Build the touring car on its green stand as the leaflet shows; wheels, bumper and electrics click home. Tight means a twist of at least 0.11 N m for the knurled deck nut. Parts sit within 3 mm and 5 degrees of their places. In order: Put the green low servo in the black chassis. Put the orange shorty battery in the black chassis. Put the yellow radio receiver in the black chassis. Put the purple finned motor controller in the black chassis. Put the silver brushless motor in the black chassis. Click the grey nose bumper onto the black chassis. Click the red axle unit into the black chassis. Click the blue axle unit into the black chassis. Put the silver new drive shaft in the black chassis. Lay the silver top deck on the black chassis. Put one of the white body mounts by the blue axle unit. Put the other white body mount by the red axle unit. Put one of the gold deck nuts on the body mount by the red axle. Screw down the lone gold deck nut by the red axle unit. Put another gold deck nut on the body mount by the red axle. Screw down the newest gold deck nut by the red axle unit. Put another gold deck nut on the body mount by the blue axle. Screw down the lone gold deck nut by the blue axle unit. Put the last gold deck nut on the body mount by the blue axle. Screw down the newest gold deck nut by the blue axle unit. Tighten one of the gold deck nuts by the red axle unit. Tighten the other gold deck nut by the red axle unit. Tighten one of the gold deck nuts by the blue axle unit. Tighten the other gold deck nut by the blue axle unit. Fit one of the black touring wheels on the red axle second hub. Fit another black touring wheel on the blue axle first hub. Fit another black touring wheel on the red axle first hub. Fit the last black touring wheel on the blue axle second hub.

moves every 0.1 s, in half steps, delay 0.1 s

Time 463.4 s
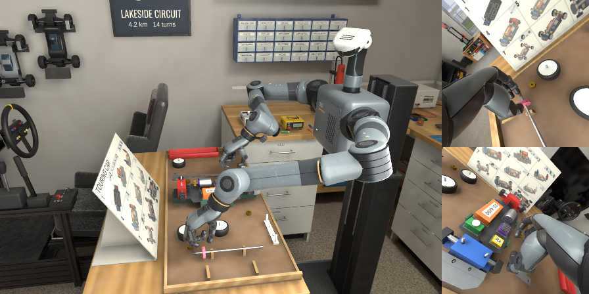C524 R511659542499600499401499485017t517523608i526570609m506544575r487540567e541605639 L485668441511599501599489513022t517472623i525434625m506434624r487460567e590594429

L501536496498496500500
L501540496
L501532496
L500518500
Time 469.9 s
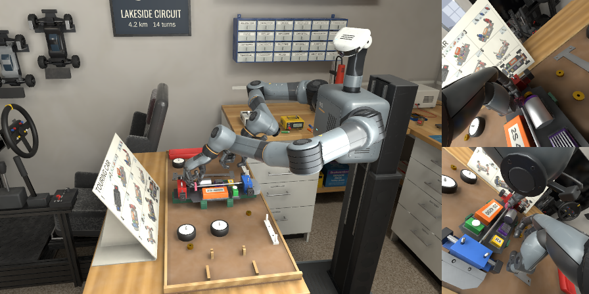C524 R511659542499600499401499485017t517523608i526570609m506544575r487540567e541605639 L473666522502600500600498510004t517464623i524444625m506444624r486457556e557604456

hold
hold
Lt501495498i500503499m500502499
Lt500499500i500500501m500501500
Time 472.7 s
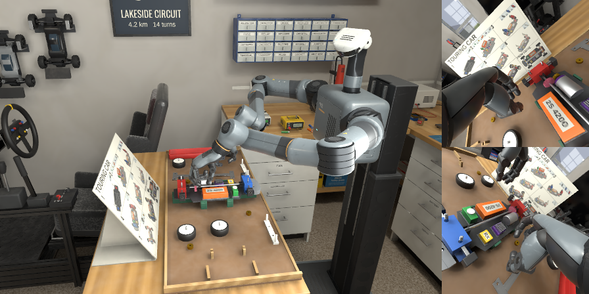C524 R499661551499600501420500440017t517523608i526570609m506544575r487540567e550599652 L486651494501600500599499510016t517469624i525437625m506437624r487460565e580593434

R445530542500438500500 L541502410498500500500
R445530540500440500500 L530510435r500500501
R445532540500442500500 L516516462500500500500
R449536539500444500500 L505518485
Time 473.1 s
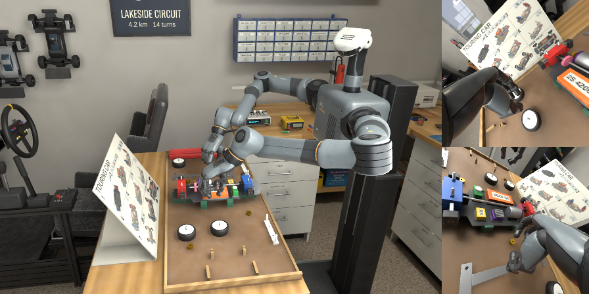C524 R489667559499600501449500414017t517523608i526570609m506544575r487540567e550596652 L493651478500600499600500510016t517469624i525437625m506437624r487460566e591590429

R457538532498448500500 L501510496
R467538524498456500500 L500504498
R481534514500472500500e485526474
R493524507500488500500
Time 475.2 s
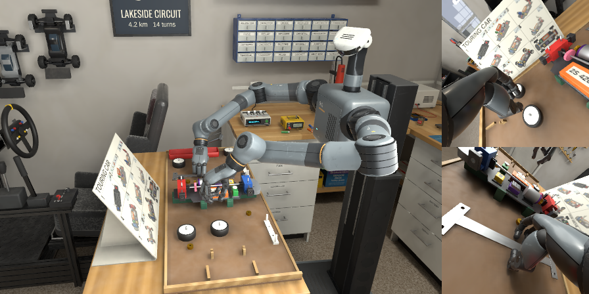C524 R478685567500600500491500400010t517527607i526565609m506544575r487540567e544608643 L494653476500600499600500509016t517469624i525437625m506437624r487460567e593590428

Rt500502500i500496500
Rt500503500i500496500
Rt500498500i500496500
Rt500500499i500499500
Rt500503499i500498498m500500498r500500498
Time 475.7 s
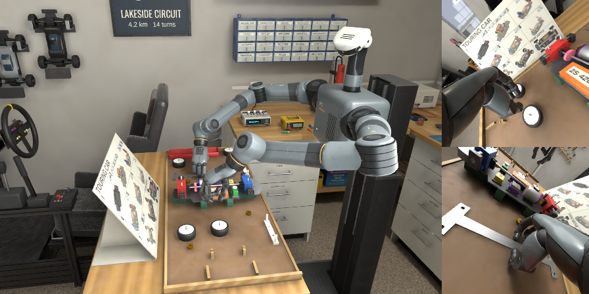C524 R478685567500600500491500400007t517527607i525559609m506544575r487540567e544608643 L494653476500600499600500509016t517469624i525437625m506437624r487460567e593590428

Rm500500497r500500497
Ri500497499
Rm500500497r500500497
Rm500500497
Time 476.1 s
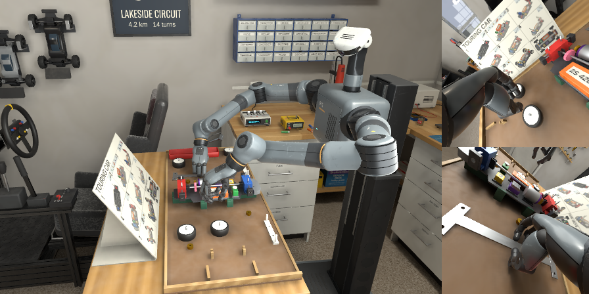C524 R478685567499600500491500400006t517529607i525560609m506544572r487540564e544608643 L494653476500600499600500509016t517469624i525437625m506437624r487460567e593590428

Rr500501498
R500504500
R500502500
R500492500
R500478500
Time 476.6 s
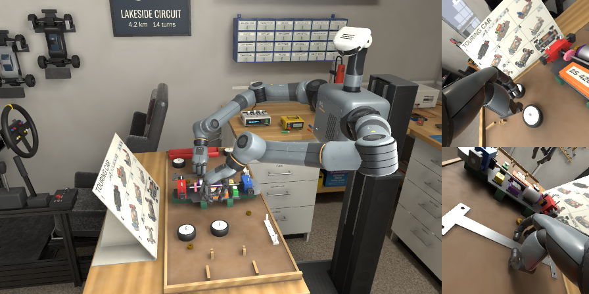C524 R478685567500600500491500400006t517529607i525560609m506544569r487541562e544608643 L494653476500600499600500509016t517469624i525437625m506437624r487460567e593590428

R500470500t501504499i500495498m500500499r500500499
R502470500t501505498
R500480500t501506498i499494497m500500498r500500498
R498490500
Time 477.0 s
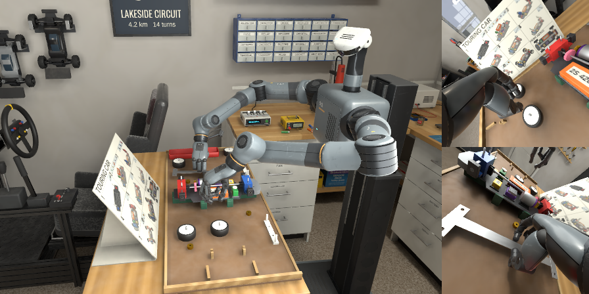C524 R478679567499600500491500400006t517529608i525559609m506544569r487541561e544606644 L494653476500600499600500509016t517469624i525437625m506437624r487460567e593590428

Rt501508497i499493496m500500497r500501498
hold
Rt501509497i499492496m500500498r500501498
Rm500501498r500501498
hold
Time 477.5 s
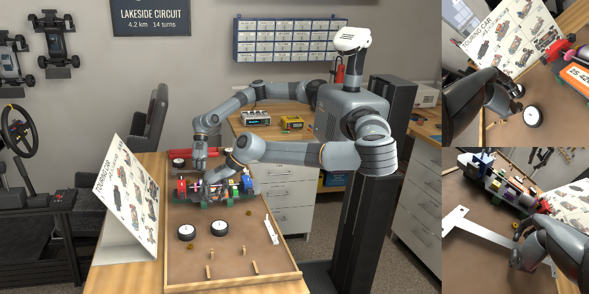C524 R478679567500600500491500400006t517529608i525559609m506544565r487542559e544605644 L494653476500600499600500509016t517469624i525437625m506437624r487460567e593590428

hold
R502488500e500488502
R502472498e498478502
R504448491
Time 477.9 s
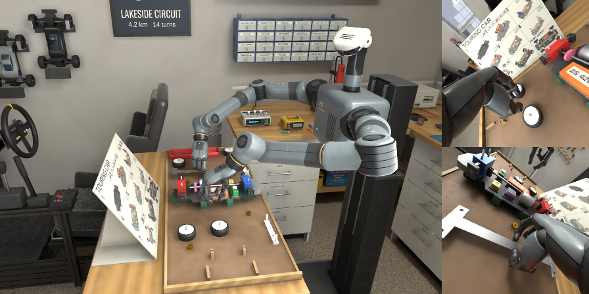C524 R478678567500600500491500400006t517529608i525559609m506545564r486543557e544604644 L494654476501600499600500509016t517469624i525437625m506437624r487460567e593590428

R509434477502498500500
R513430456
R519436435502498498500
R522446421502496498500
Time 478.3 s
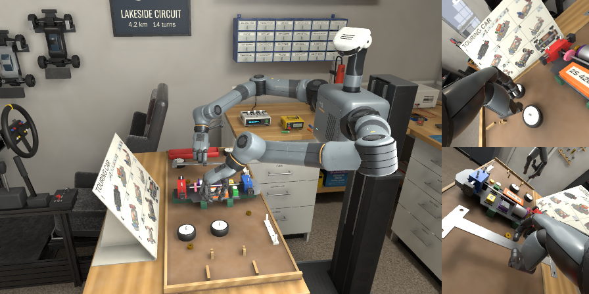C524 R480666562499600501492501400006t517529608i525559609m506545564r486543557e544598644 L494653476500600499600500509016t517469624i525437625m506437624r487460567e593590428

R525454417e477476461
R525462415500496498500e477478454
R526466413502496498500
R528476410502496500500
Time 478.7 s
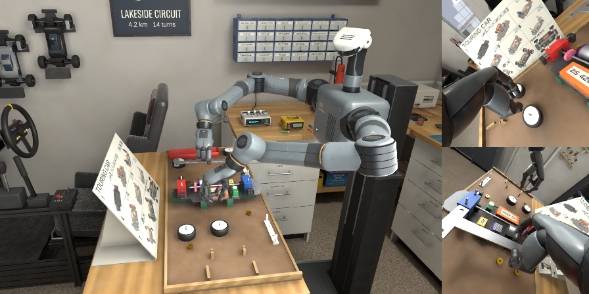C524 R485655545500600502494502400006t517529608i525559609m506545564r486543557e539594636 L494654476501600499600500509016t517469624i525437625m506437624r487460567e593590428

R528486412502496500500
R523508425500496500500
R515524444500496500500e488504457
R508530469e493510474
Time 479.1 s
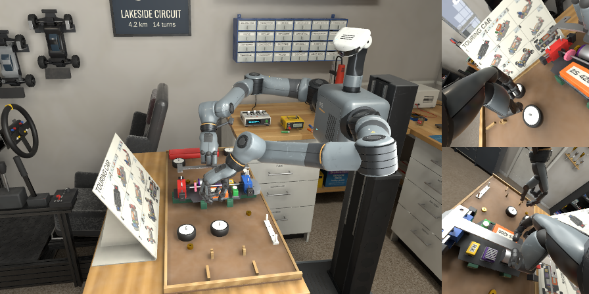C524 R490653527500600504497504400006t517529608i525559609m506545564r486543557e535593624 L494653476500600499600500509016t517469624i525437625m506437624r487460567e593590428

R504524491t502509496m500500499r500500499e498508491
R500516500e500508500
Re500506500
R500500500
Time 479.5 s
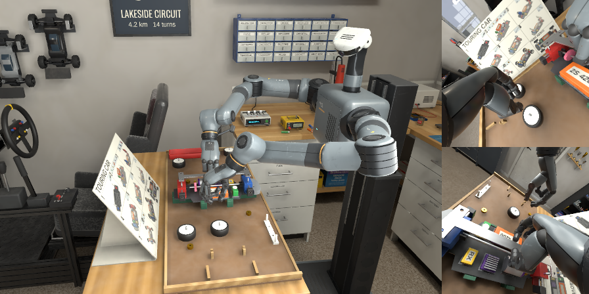C524 R492658522501600504498504400006t517529608i525559609m506545563r486543556e534595621 L494654476501600499600500509016t517469624i525437625m506437624r487460567e593590428

hold
hold
hold
R500500500
R500504500502502500500
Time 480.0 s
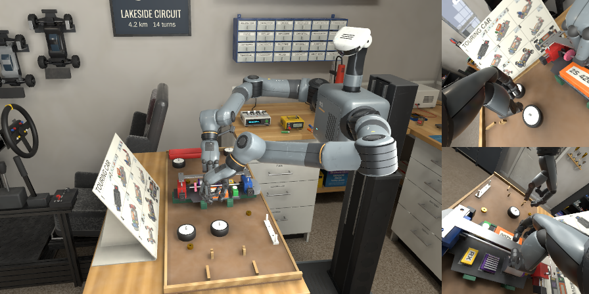C524 R492658522501600504498504400006t517529608i525559609m506545563r486543556e534595621 L494653476500600499600500509016t517469624i525437625m506437624r487460567e593590428

R502508498504502501500
R502508498
R500508498502500500500
R500510500
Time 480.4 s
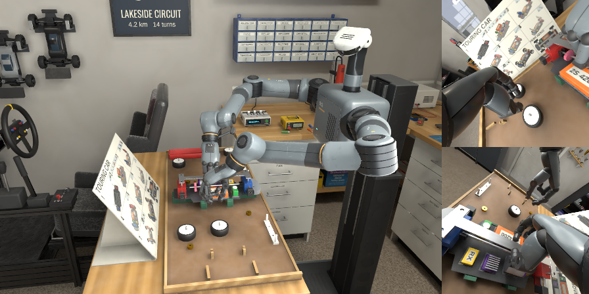C524 R492660522500600506497506400006t517529608i525559609m506545563r486543556e534595620 L494653476500600500600500509016t517469624i525437625m506437624r487460567e593590428

R500510500
R500508500
R500508500
R502510500
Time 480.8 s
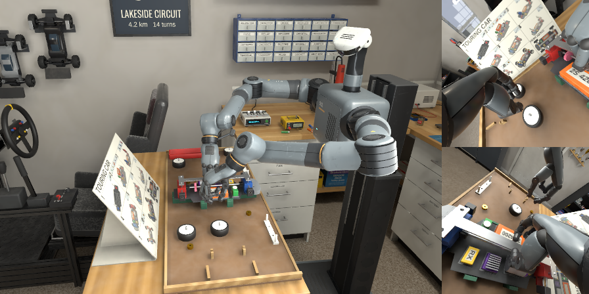C524 R492662522500600506497506400006t517529608i525559609m506545563r486543556e534596619 L494653476500600499600500509016t517469624i525437625m506437624r487460567e593590428

R502510500
R500508500
R500508500
hold
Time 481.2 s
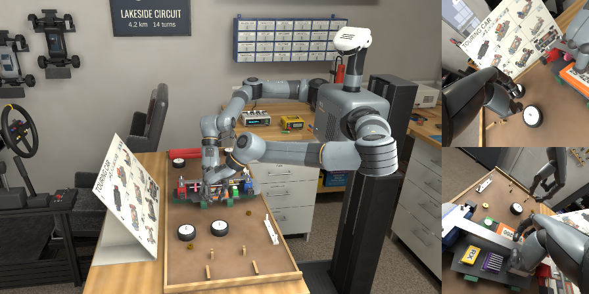C524 R492664522500600506497506400006t517529608i525559609m506545563r486543556e534597619 L494653476500600499600500509016t517469624i525437625m506437624r487460567e593590428

hold
R500500500
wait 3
R500500502t502507497i499494497
Rt501502499i500498499
Rt500499500i500501500
R500500500t500498500i500502500
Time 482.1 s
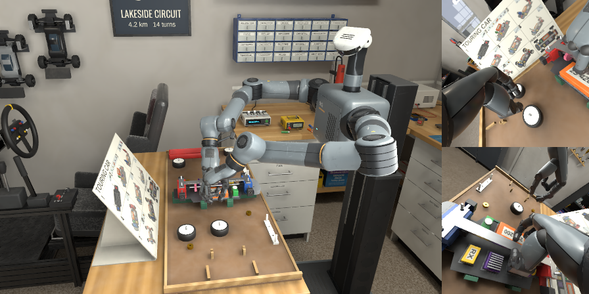C524 R492665522500600506498506400006t517529608i525559609m506545563r486543556e534598619 L494653476500600499600500509016t517469624i525437625m506437624r487460567e593590428

Rt500497500i500503500
Rt500495500i501506500m500499503r500499502
Rt500497500i500506500m500500506r500499505
Rt500499500m500501507r500499505
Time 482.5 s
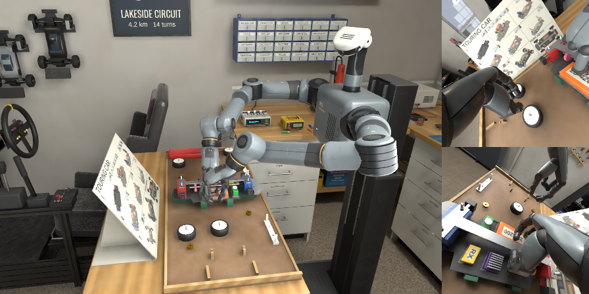C524 R492665522500600506497506400012t517526608i525564609m506544565r486542557e534598619 L494653476500600499600500509016t517469624i525437625m506437624r487460567e593590428

Rm500500506r500499505
Rm500500505r500499505
Rm500499504r500499505
Rm500499503
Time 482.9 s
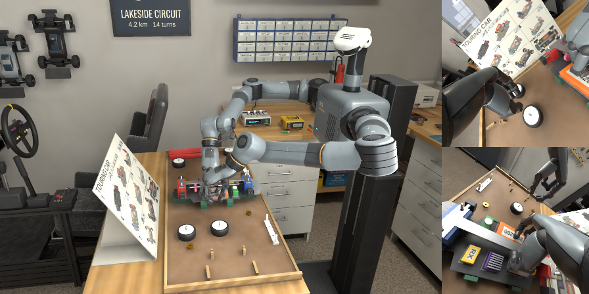C524 R492665522500600506497506400013t517526608i526567609m506544572r487541564e534598619 L494653476500600499600500509016t517469624i525437625m506437624r487460567e593590428

hold
R500498500
R500488500
R502476500
R504464503500498500500
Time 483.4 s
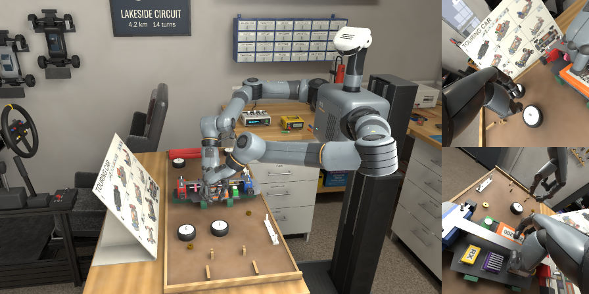C524 R491664522500600506497506400013t517525608i526567609m506544574r487541566e534597619 L494653476500600499600500509016t517469624i525437625m506437624r487460567e593590428

R507460507500492498500
R518468522500478498500
R530484535498464500500e507496526
R541496547498452500500
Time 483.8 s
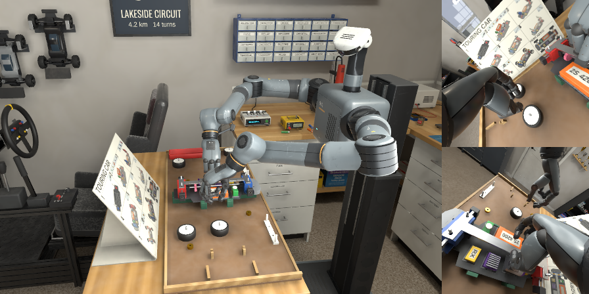C524 R494657525500600506509506401013t517525608i526567609m506544574r487541566e535595623 L494653476500600500600500509016t517469624i525437625m506437624r487460567e593590428

R548500557498442500500
R551506561498436498500
R553512562498434498500e509514526
R555514560498434498500e509512524
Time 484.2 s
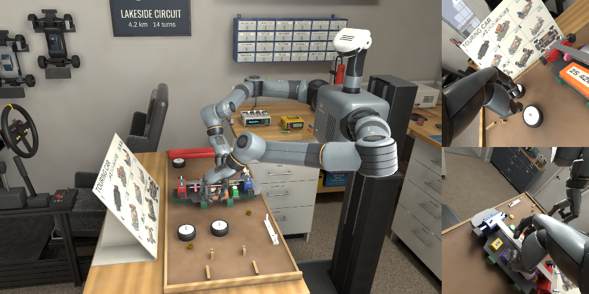C524 R503657536498600504544505410013t517525608i526567609m506543574r487541566e537597629 L494653476500600499600500509016t517469624i525437625m506437624r487460567e593590428

R555514560498434498500e508508520
R555516560499434496500
R553518562501436496500
R553520562501436496500
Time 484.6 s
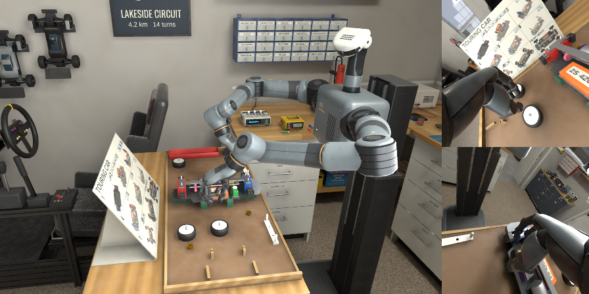C524 R514660549497600501581503441013t517525608i526567609m506544574r487541566e539599634 L494654476501600500600500509016t517469624i525437625m506437624r487460567e593590428

R551524561501436496500e509506518
R547526552501442496500e506504511
R540528543501452496500e506506511
R527528530500468498500
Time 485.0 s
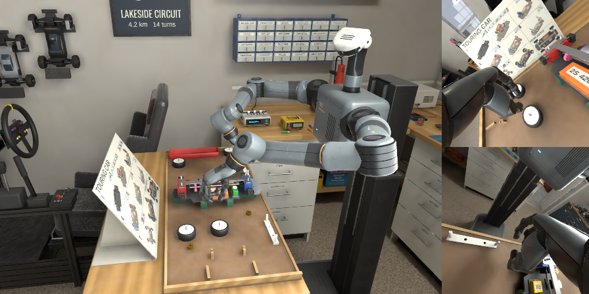C524 R525664561499600499598501483013t517525608i526567609m506543574r487541566e541601638 L494653476500600499600500509016t517469624i525437625m506437624r487460567e593590428

R513524515500484498500
R503516505
hold
hold
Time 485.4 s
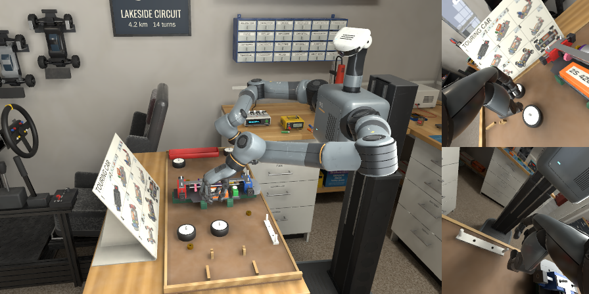C524 R528669565500600499600500498013t517525608i526567609m506544574r487541566e541603639 L494653476500600499600500509016t517469624i525437625m506437624r487460567e593590428

hold
Ri500501502
Rt500494508i501509510
Rt500480515i502523516
Rt500468513i503531512
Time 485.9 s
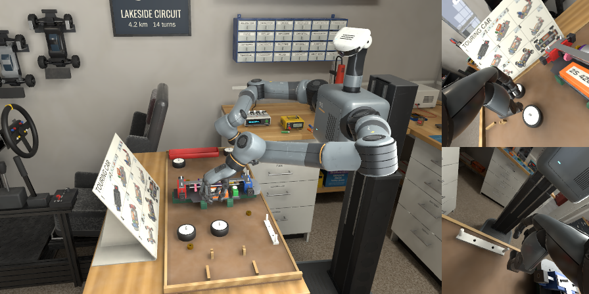C524 R528669565500600500600500498018t517523612i526572616m506543574r487541566e541603639 L494653476500600499600500509016t517469624i525437625m506437624r487460567e593590428

Rt500469506i502526504
hold
Ri501508499
Rt500496499
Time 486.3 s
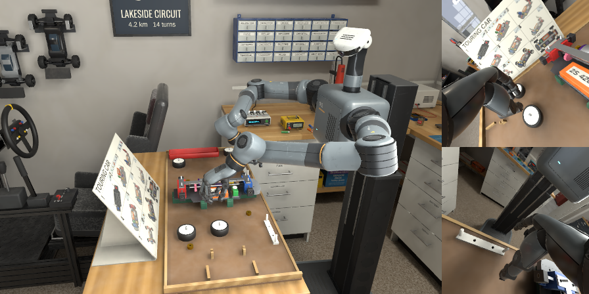C524 R528669565500600500600500498066t517490622i529602624m506544574r487541566e541603639 L494653476500600499600500509016t517469624i525437625m506437624r487460567e593590428

hold
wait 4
Rt500507502i499495502
R502502500t500514502i499488502
R502504500t500518502i498484501
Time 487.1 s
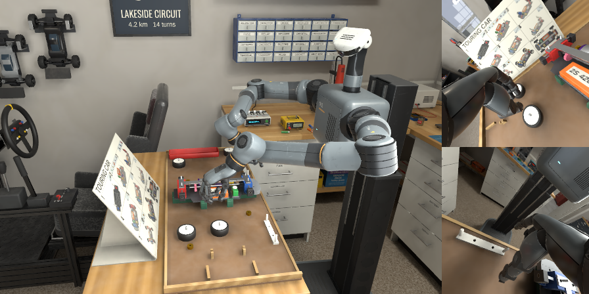C524 R528669565500600499600500498063t517493623i529601625m506544574r487541566e541603639 L494653476500600499600500509016t517469624i525437625m506437624r487460567e593590428

hold
R500502500t500511500i499491499
R500504500t500512500i499490500
R500504500t500514500i499488500
